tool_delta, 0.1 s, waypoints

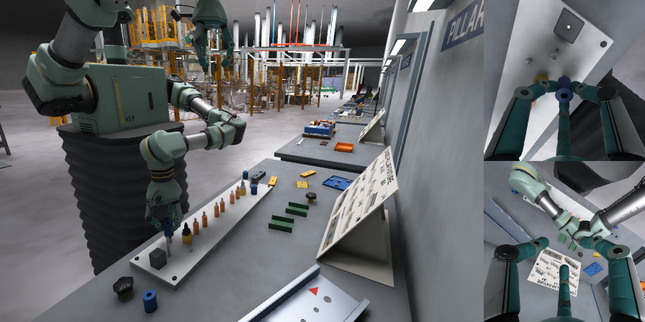R -88 -48 719, 0 100 0, 48 0 88, 57, tips 0 -36 146, 32 18 146, -32 18 146. L -216 407 590, 0 100 0, -86 0 -52, 21, tips 0 18 146, 16 -9 147, -16 -10 147. Base. Camera 492, 0 33 94, 100 -1 0

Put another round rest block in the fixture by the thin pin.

R500500500500500500501t500500500i500500500m500500500 L499498500500500500485t500488494i484510491m517510490 B500500500
